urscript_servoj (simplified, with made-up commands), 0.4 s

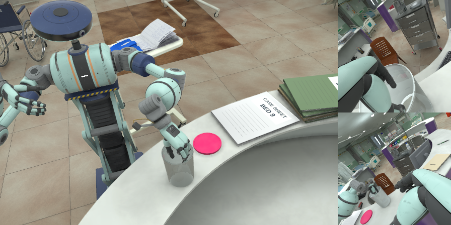R joints 71 34 -14 116 -95 87 -93, 470 -103 1425, -11 90 -41, 99 10 -4, 96, tips 15 -12 123, 21 106 124, 4 106 125, -13 107 122. L joints 92 35 -68 68 46 -94 62, 721 324 1212, 3 1 -100, -79 -62 -3, 23, tips 15 -21 124, 15 -74 125, 6 -44 75, -10 -41 66. Torso joints 489. Camera 1394 244 2011, -76 8 -65, 21 97 -12
right: servoj([1.2355, 0.5978, -0.2375, 2.0323, -1.6576, 1.5261, -1.6216])
right: rq_move(0)
right: set_thumb([0.015, -0.012, 0.123])
right: set_index([0.021, 0.106, 0.124])
right: set_middle([0.004, 0.106, 0.125])
right: set_ring([-0.013, 0.107, 0.122])
left: servoj([1.6048, 0.6035, -1.1940, 1.1842, 0.8111, -1.6435, 1.0844])
left: rq_move(194)
left: set_thumb([0.015, -0.021, 0.124])
left: set_index([0.015, -0.074, 0.125])
left: set_middle([0.006, -0.044, 0.075])
left: set_ring([-0.010, -0.041, 0.066])
set_torso([0.489])

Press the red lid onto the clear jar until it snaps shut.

right: servoj([1.2338, 0.5979, -0.2378, 2.0323, -1.6582, 1.5250, -1.6229])
left: servoj([1.6635, 0.6179, -1.2081, 1.2757, 0.7089, -1.6647, 1.1079])
left: rq_move(179)
left: set_thumb([0.015, -0.017, 0.124])
left: set_index([0.015, -0.077, 0.125])
left: set_ring([-0.010, -0.041, 0.067])
